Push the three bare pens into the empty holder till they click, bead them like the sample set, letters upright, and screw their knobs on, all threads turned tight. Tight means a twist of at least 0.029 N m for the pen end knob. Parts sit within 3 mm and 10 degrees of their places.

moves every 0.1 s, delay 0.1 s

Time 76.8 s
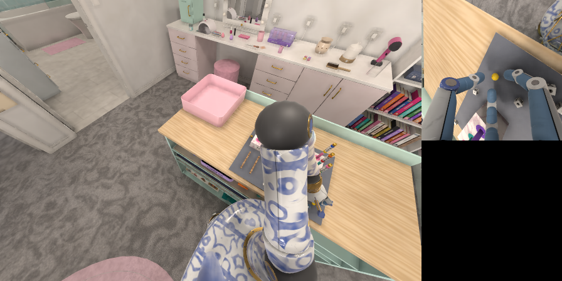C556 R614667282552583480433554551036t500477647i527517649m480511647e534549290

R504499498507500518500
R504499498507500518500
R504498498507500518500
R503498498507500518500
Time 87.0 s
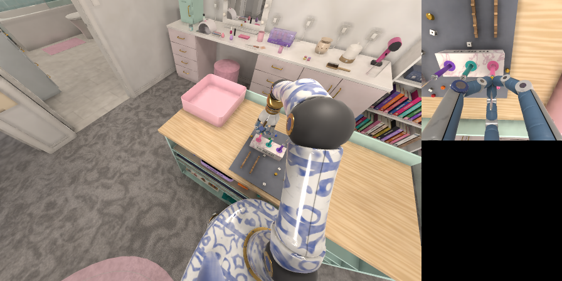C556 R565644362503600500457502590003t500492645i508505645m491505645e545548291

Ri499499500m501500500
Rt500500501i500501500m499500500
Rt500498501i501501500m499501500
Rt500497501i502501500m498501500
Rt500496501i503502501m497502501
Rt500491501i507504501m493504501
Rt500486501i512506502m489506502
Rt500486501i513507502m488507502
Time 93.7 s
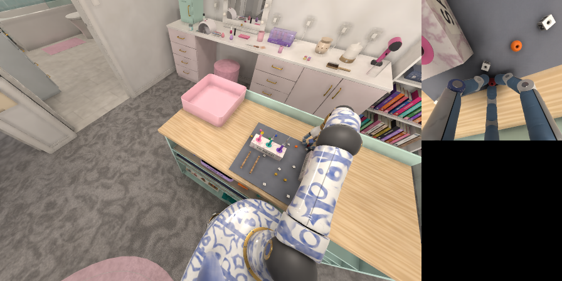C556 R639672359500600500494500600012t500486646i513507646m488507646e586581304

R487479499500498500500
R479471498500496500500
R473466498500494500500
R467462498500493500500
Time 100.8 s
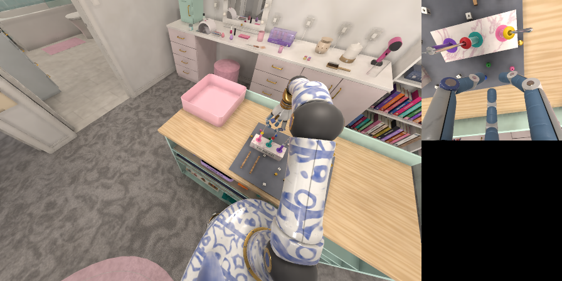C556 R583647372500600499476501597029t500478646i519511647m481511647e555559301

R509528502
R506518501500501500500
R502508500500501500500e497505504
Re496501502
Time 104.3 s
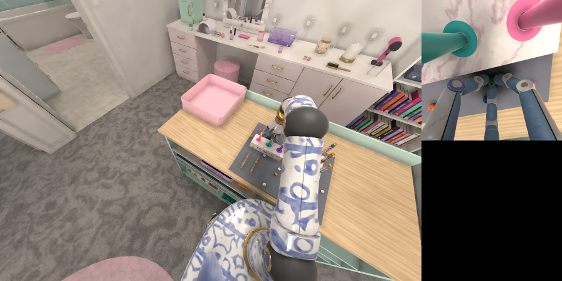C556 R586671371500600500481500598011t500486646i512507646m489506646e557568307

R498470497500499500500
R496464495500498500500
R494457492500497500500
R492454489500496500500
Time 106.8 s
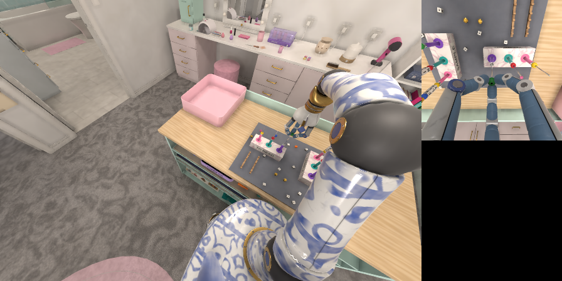C556 R590626346499600500457500590011t500486647i512507647m489507647e554539277

R500503500
R500506499501500500500
R500507499501500500500
R500507500
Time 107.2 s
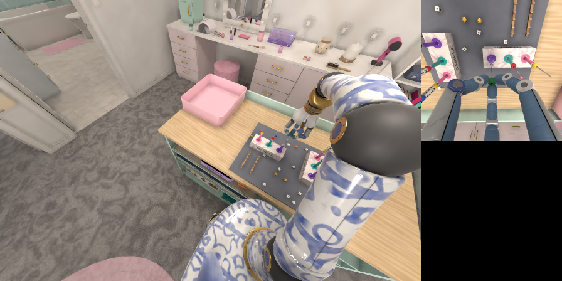C556 R590628345499600501457499590011t500486647i512507647m489507647e554539276

R500507500
R500510500
R500514500
R500519500
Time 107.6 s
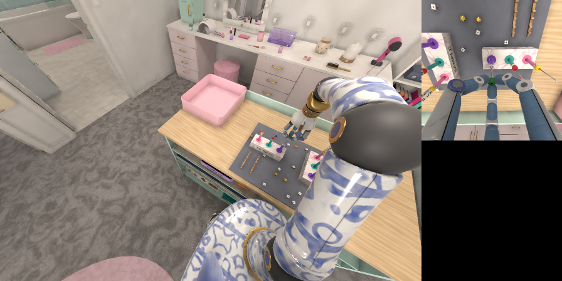C556 R590632345499600501457498590011t500486647i512507647m489507647e555539277

R499523500
R499525500
R500523500
R500518500
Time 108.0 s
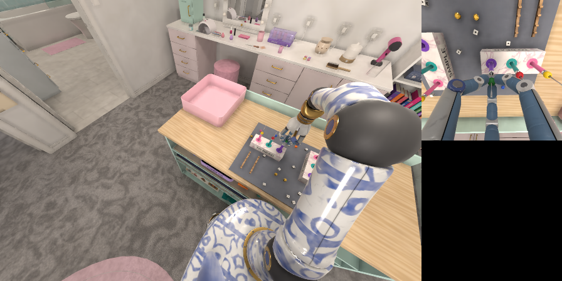C556 R589640346499600501457498590011t500486647i512507647m489507647e555541280

R500511500i493496496m506497496
R500505499
hold
R500500500
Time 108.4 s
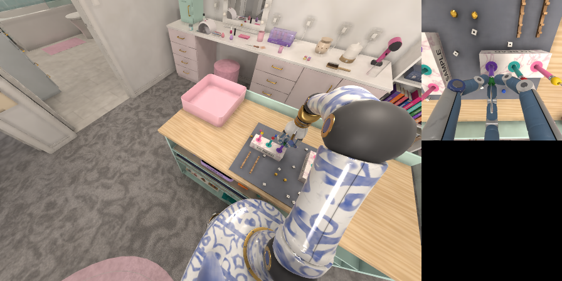C556 R590646345499600501457498590011t500486647i512507646m489507646e556543282

hold
Rt500503499i495497498m505498498
Rt500501499i498499499m502499499
Rt500499500i501500500m499500500
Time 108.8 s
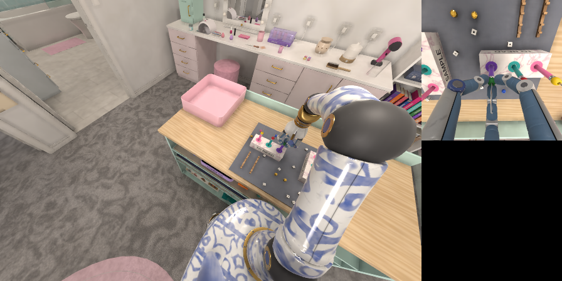C556 R590646346499600501457498590011t500486647i512507646m489507646e556543283

Rt500499500i501501500m499501500
Rt500498500i502501500m498501500
Rt500498500i502501500m498502500
Rt500494500i505503500m495503500
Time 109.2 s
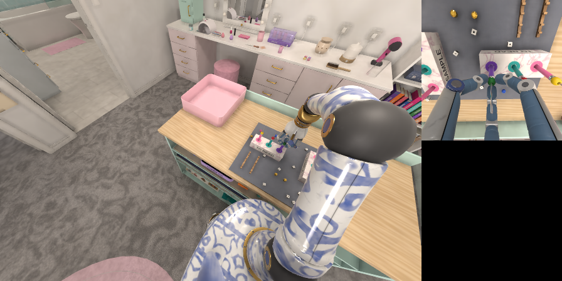C556 R590646346499600501457498590015t500484647i513508647m488507647e556543283

Rt500494500i506503500m494504500
hold
hold
R500499500
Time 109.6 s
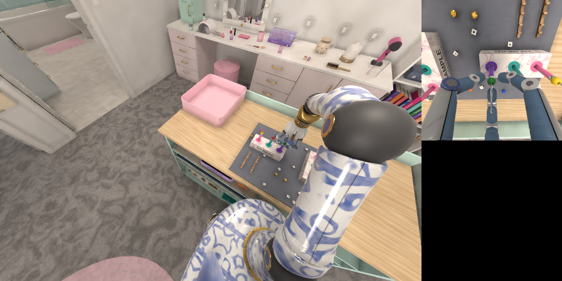C556 R590646346499600501457498590028t500478647i519511647m482511647e556543282

R500495500m499500500
R500490500
R500482499
R500475500
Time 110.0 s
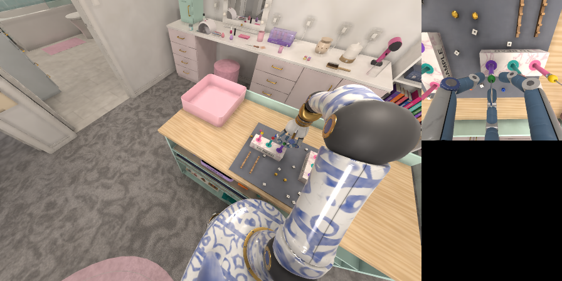C556 R590644346499600502457498590029t500478647i520511647m481511647e556542282

R500467500
R500463500
R500464500
R500471500500500500500
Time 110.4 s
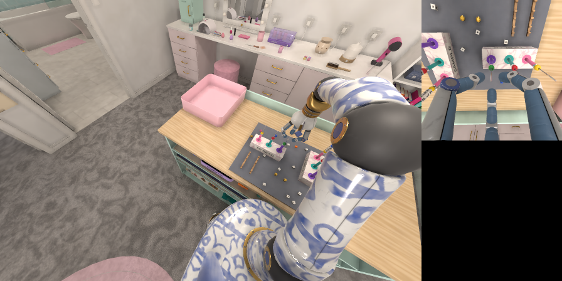C556 R590629346500600502457498590029t500478647i520511647m481511647e555539277

R500480500
R500487500
R500493500
hold
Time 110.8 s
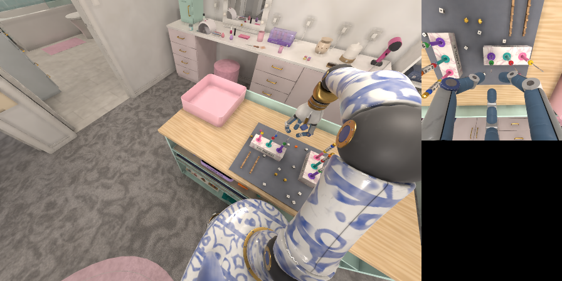C556 R589621345500600502457498590029t500478647i520511647m481511647e554537274

hold
hold
B500503500
B500512500
B500523500
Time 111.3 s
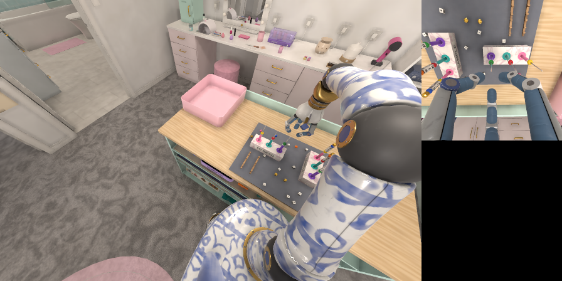C556 R589621346499600502457498590029t500478647i520511647m481511647e554537274

B501527500
B501521500
hold
hold
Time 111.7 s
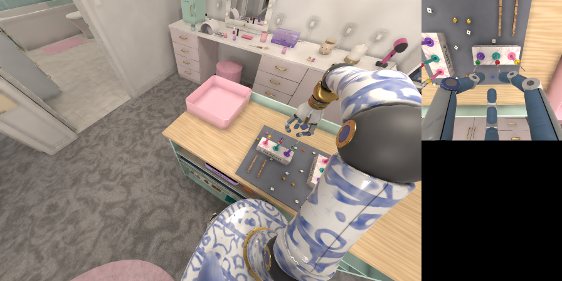C556 R590621345500600502457498590029t500478647i520511647m481511647e555537273

hold
hold
hold
hold
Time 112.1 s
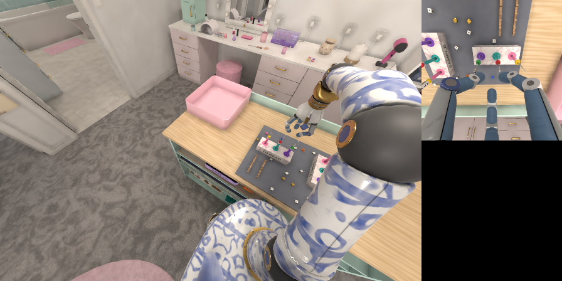C556 R590621345500600502457498590029t500478647i520511647m481511647e554537274

R501502494500499500500
R502506487500497500500
R504510477500494500500
R505514468500492500500
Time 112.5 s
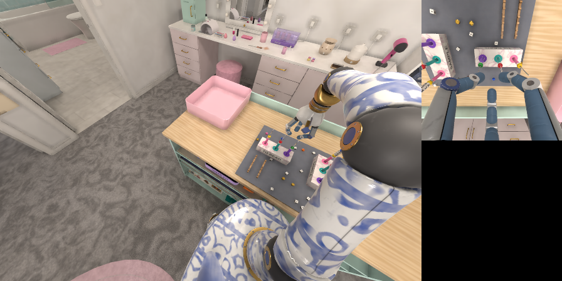C556 R590623342500600502454498589029t500478647i520511647m481511647e554537272

R507518458499490500500
R508521452499488500500
R508524450499487500500
R508524451499488499500
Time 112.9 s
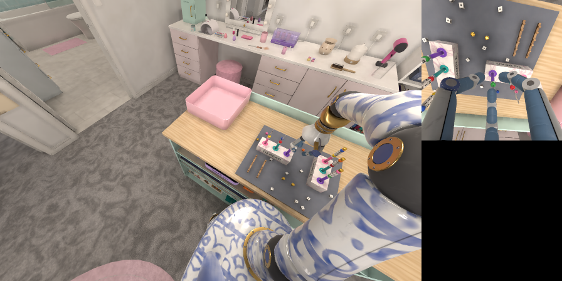C556 R593631324499600502441498581029t500478647i520511647m481511647e555533262

R508526451499488499500
R508528452499487500500
R507530454499488500500
R507531455499488500500
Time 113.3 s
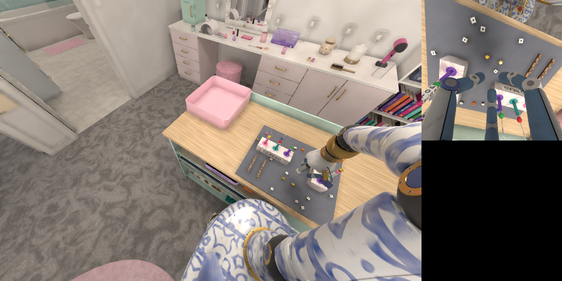C556 R597642304500600501427499569029t500478647i520511647m481511647e555530254

R507532455499487500500
R507532456499488499500
R507529461499489499500
R505524467499491500500
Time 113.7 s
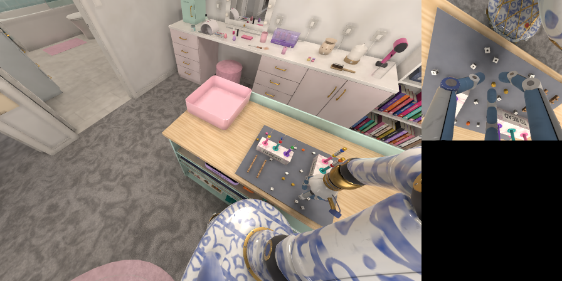C556 R599654287500600501417499556029t500478647i520511647m481511647e558530253

R504518475499493500500
R503511484499495499500
R501505493
hold
